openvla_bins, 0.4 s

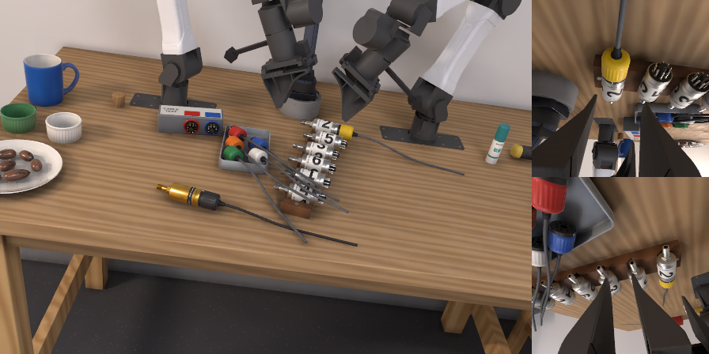R 29 -163 1228, 30 87 39, 36 -48 80, 25. L 183 -141 1261, -61 58 54, -30 46 -83, 50. Camera 637, 13 -83 -55

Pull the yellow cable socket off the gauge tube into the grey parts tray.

165 121 170 126 110 112 84 142 128 132 134 120 125 171
